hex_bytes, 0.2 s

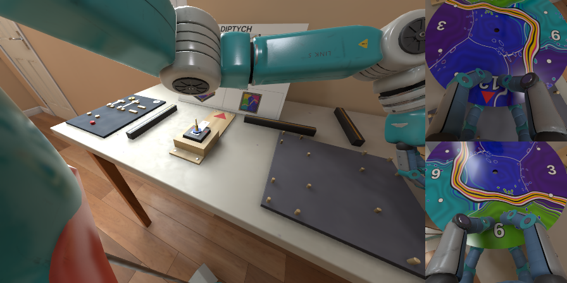R 466 176 -22, -38 69 61, 86 51 -5, 19, tips 0 -11 120, 16 0 123, 0 21 123, -21 0 122. L 356 175 125, 47 69 -55, -20 -52 -83, 19, tips 0 12 121, 16 0 124, 0 -20 123, -21 0 123. Base. Head 42 39. Camera 1107, 0 63 78, 100 0 0

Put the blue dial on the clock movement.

8CB67581A80D7BA7C4F8680080080080080080080080080080080080077C84C65383782F7BEF83800800800800800800800800800800800800800800800800800
